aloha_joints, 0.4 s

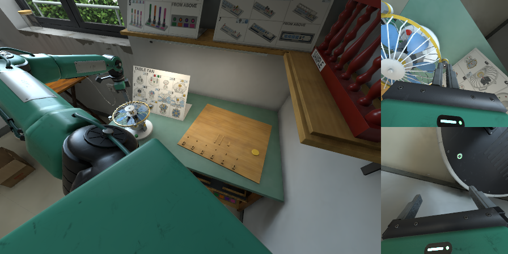R joints -52 11 -5 79 8 -26 44, -81 -305 435, 0 1 -100, 64 77 1, 110. L joints 59 107 -80 82 -78 71 126, 299 811 969, 1 0 -100, 48 88 0, 9. Torso joints 682. Base. Head 46 49. Camera 104 59 1470, 46 47 -75, 72 -70 0
[1.022, 1.864, -1.400, 1.438, -1.362, 1.233, 2.198, 0.08, -0.906, 0.186, -0.086, 1.377, 0.133, -0.458, 0.770, 1.00, 0.682, 0.000, 0.000, 0.000, 0.800, 0.848]

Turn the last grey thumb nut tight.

[0.984, 1.863, -1.381, 1.438, -1.354, 1.215, 2.900, 0.09, -0.909, 0.186, -0.085, 1.382, 0.132, -0.460, 0.770, 1.00, 0.680, 0.000, 0.000, 0.000, 0.799, 0.849]
